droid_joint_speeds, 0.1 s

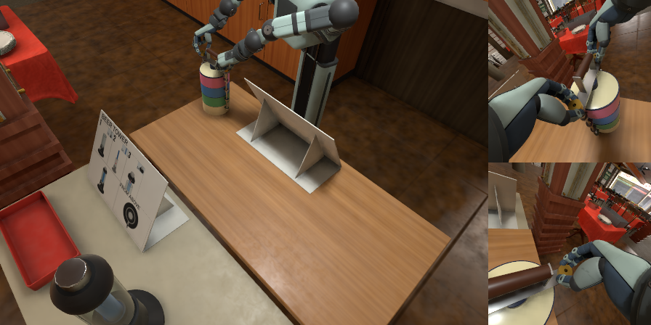R joints 138 2 56 109 63 4 57, 519 -17 251, 23 30 -92, 80 -60 0, 14, tips 11 22 104, 21 47 105, 5 51 105, -8 36 47. L joints 145 45 33 119 18 -11 -31, 478 129 250, -15 -36 -92, -91 41 -1, 16, tips 15 -25 105, 21 -53 106, 5 -53 104, -8 -36 47. Torso joints 698. Base. Camera 929 1106 979, -31 -55 -77, -89 46 2

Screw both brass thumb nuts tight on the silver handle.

[0.00, -0.02, 0.00, -0.02, 0.00, -0.01, 0.00, 1.00, 0.000, 0.000, 0.000, 0.000, 0.000, 0.000, 0.000, 0.000, 0.000, 0.000, 0.000, 0.000, 0.00, 0.01, -0.01, -0.01, 0.00, -0.01, -0.01, 0.99, 0.002, -0.013, -0.011, 0.000, 0.000, 0.000, 0.007, 0.005, -0.009, 0.000, 0.000, 0.000, 0.000, 0.000, 0.000, 0.00]
